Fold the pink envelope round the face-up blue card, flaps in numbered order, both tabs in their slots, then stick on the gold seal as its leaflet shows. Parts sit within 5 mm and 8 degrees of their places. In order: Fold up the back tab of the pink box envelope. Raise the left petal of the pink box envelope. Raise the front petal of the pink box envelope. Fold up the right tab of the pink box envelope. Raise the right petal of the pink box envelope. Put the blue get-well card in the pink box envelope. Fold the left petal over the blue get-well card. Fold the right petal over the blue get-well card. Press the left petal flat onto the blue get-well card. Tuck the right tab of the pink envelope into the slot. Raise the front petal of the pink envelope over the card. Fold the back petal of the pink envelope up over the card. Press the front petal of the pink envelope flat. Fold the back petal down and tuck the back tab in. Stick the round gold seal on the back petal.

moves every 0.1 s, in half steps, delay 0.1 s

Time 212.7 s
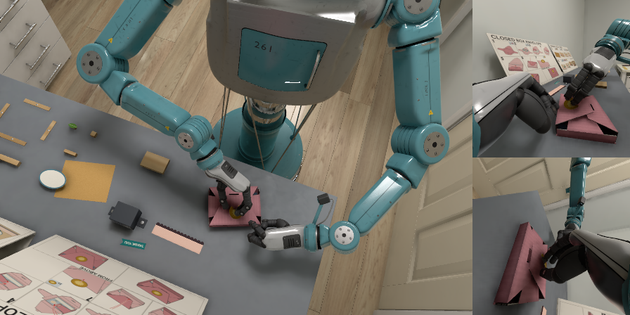C566 R511710311496584446591481464020t515529625i524564625m506564625e432667386 L524710299442568546580535550000t521456580i518453624m506457575e617668338

hold
R500500502501508504500
R500500502501518506500
R503500504501524508500
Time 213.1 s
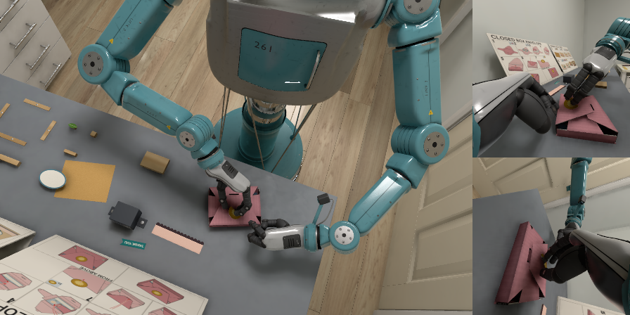C566 R511710311493584447590482460020t515529625i524565625m506564625e432668386 L524710299442568546580535550000t521456580i518453624m506457575e617668338

R502500502501524508500
R502504502i500501500
R500506502498506502500
R498506500
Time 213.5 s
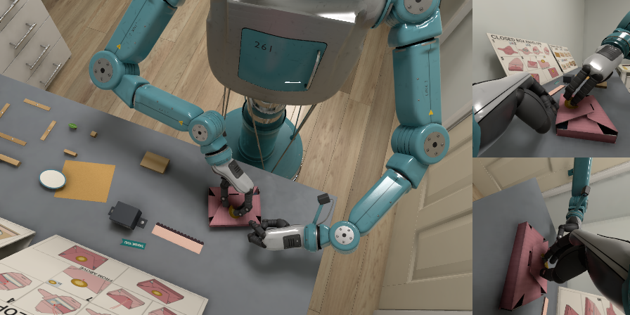C566 R511711311483584449585486449021t515529625i524565625m506564625e437673386 L524710299442568546580535550000t521456580i518453624m506457575e617668338

R500502500500500500500
R500502500
hold
Ri500499501
